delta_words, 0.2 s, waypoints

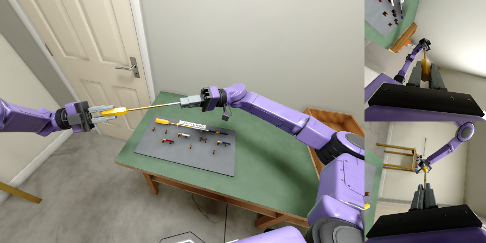R 4 342 411, -98 0 -21, 6 -95 -30, 7. L -241 342 362, 98 0 22, -11 -86 51, 22. Base. Head -12 47. Camera 639, 0 73 68, 100 0 0

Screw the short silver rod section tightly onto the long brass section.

R right 0 tipnear 25 tipright 5 close 7 L right 1 up 1 near 1 tipaway 25 cw 1 tipleft 5 close 22 B500500500
